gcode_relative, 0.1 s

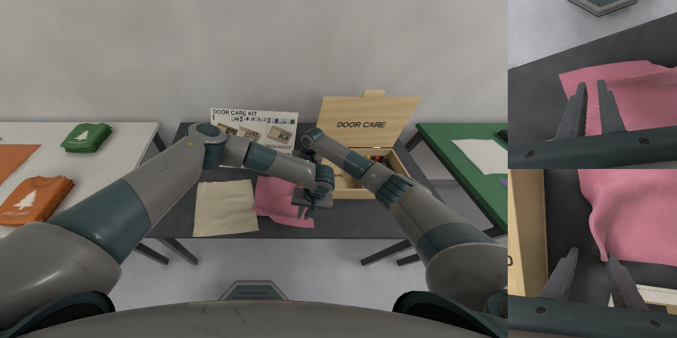R 666 -236 21, 0 0 -100, 9 100 0, 43. L 431 -199 78, 0 -1 -100, 17 98 -1, 16. Base. Head 0 52. Camera 132 -3 770, 61 0 -79, 0 -100 0

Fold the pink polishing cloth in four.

T1 G91 G1 X-1.6 Y-1.0 Z11.2
T2 G91 G1 X1.4 Y13.8 Z8.7 A0.2 B-0.1 C1.7 S16.2
